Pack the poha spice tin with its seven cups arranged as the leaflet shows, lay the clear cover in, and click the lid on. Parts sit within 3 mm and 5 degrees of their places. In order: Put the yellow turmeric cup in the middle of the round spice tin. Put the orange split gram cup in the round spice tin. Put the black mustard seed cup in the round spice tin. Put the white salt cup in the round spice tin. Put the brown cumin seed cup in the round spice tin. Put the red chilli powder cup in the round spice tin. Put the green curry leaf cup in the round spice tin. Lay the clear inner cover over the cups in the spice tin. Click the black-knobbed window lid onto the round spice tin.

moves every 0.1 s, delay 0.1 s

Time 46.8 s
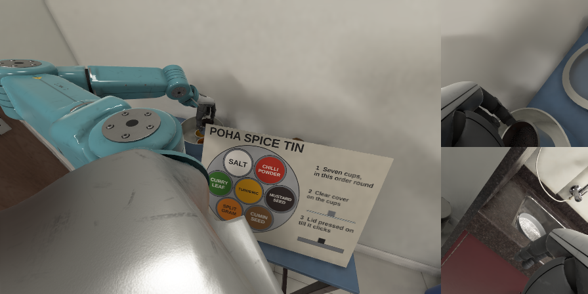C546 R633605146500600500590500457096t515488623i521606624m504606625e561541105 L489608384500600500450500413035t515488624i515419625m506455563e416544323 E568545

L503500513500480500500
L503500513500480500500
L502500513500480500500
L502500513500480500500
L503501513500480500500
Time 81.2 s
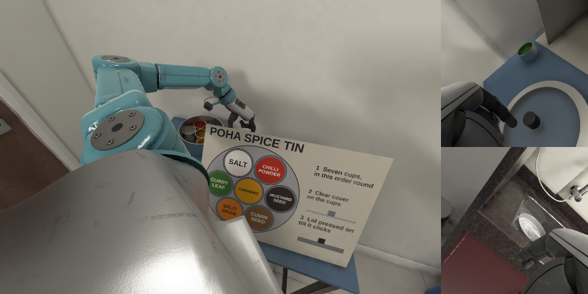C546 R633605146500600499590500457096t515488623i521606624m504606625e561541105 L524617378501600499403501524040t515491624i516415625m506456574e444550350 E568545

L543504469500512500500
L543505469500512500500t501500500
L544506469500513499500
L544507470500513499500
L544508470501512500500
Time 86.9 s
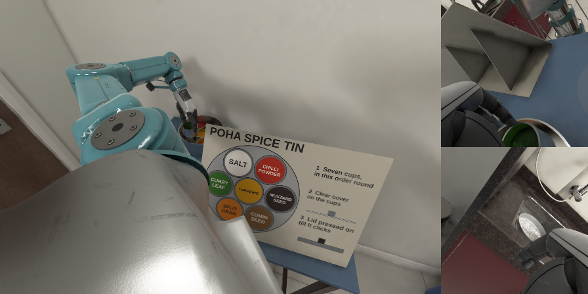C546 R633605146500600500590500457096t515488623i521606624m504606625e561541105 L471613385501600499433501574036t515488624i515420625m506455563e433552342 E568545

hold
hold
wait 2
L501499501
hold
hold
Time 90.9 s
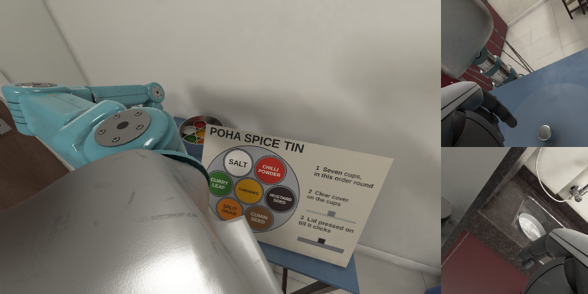C546 R634605146500600500590499457096t515488623i521606624m504606625e561541105 L446628354501600500480500598040t515491624i515415625m506457574e415554322 E568545

L496503495e499496499
Le500500500
hold
hold
L500508500t500495500i500506500
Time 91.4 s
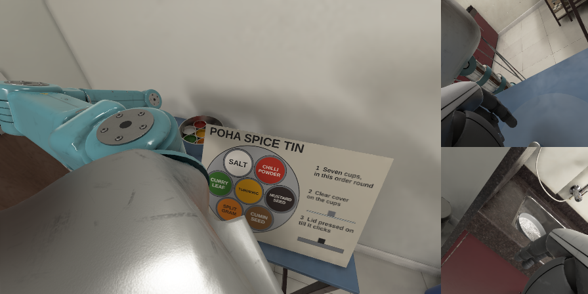C546 R633605146500600500590500457096t515488623i521606624m504606625e561541105 L443630350501600500487500599040t515491624i515415625m506457574e414552320 E568545

L500516500t500489500i500511500
L499519501t500489500i500512500
L499516500t500490500i500505500
L500509500t500498500i500504500
L501503500t500498500
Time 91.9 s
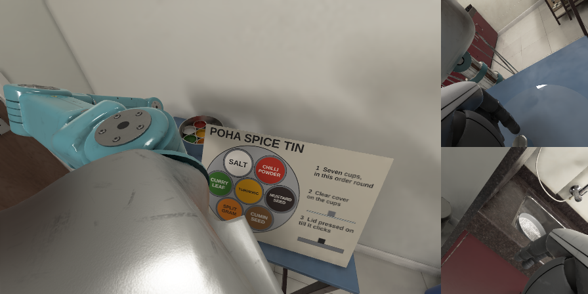C546 R633605146500600500590500457096t515488623i521606624m504606625e561541105 L442638350501600500486500599023t515480624i515426625m506457574e416554322 E568545

Li500504500
Lt501491498i501510498m500500498
Lt500498500i500502500m500500501
Lt500494499i500505499m500500499
Lt499499501i499501501m500500502
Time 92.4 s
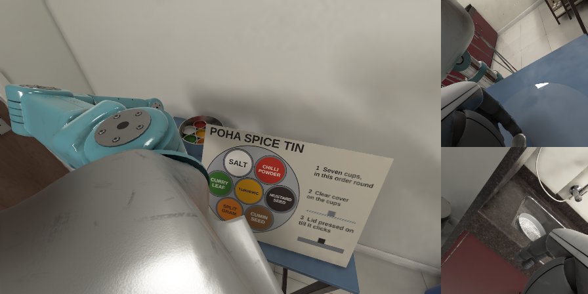C546 R633605146500600500590500457096t515488623i521606624m504606625e561541105 L443638350501600500486500599015t516475624i516433625m506457573e416555322 E568545

Lt499493501i499508501
Lt499491501i500509501
Lt500498500i500502500
Lt501493498i501506498m500500498
Lt501489496i502510496m500500497
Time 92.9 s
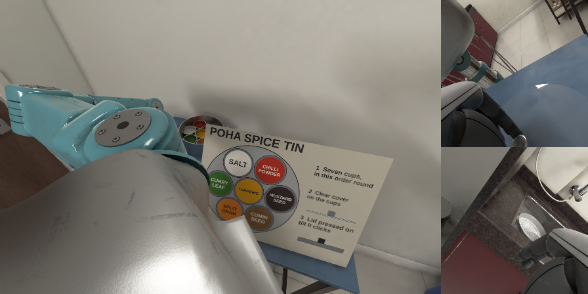C546 R633605146500600500590500457096t515488623i521606624m504606625e561541105 L443638350501600500486500599009t515471625i515437626m506457575e416555322 E568545

Lt501487496i502512496
L500493500t501487497i502513496m500500497
L501482501500499501500m500500497
L505471505500494501500m500500497
L510464511500487500500m500500497
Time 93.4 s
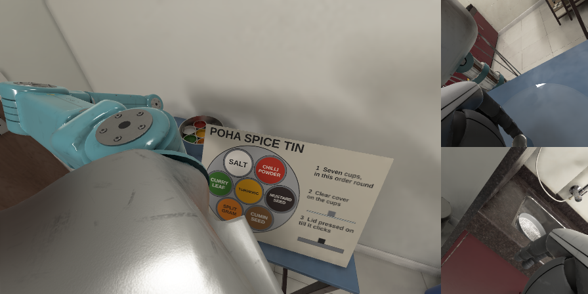C546 R633605146500600499590500457096t515488623i521606624m504606625e561541105 L443633351500600500485500599007t515470625i515438626m507456570e415553321 E568545

L516464518500482500500e501497502
L521469525500481500500m500500497
L526476530500481499500
L529482533500481500500m500500497
L530488534500481500500
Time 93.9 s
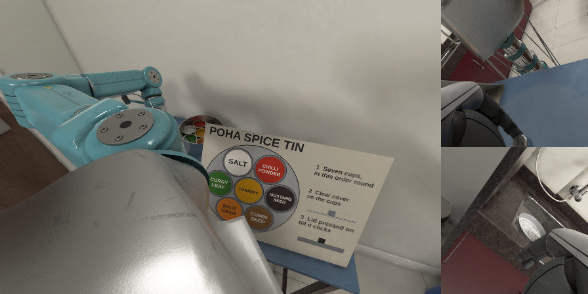C546 R633605146500600499590500457096t515488623i521606624m504606625e561540105 L453616363500600500454500589007t515469625i515438626m507456566e417550324 E568545

L531492535500481500500m500500497
L531496536500481500500
L530498536500481500500
L530501536501481500500m500499499
L531503536501481499500
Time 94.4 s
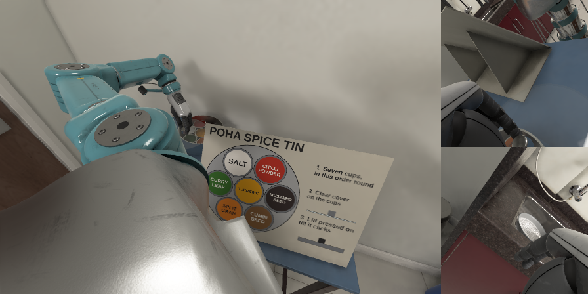C546 R633605146500600499590500457096t515488623i521606624m504606625e561540105 L469613382500600499426501568007t515469625i515438626m507456563e427551337 E568545

L528504533501482500500
L524504529501485500500
L516503520501490500500
L507502509501495500500
hold
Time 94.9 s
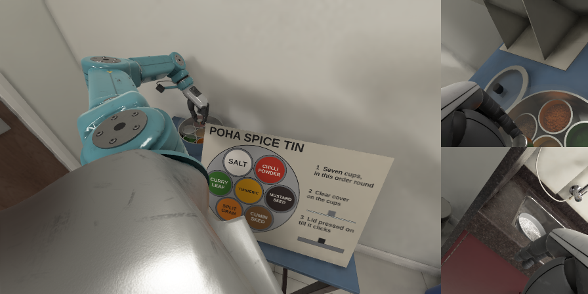C546 R633605146500600499590500457096t515488623i521606624m504606625e561540105 L481615396500600500412500547007t515469625i515438626m507455562e439551346 E568545

hold
L500499500
L500501500
L501507500
L502513500
L501514501
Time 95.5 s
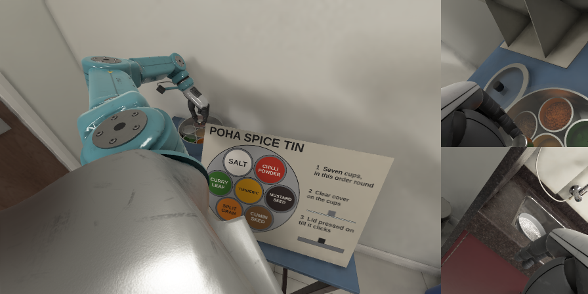C546 R633605146500600500590500457096t515488623i521606624m504606625e561540105 L481616396500600500411500546007t515469625i515438626m507455562e439551347 E568545

L500512500
L499508499
L499506497
L500507498
L500509500
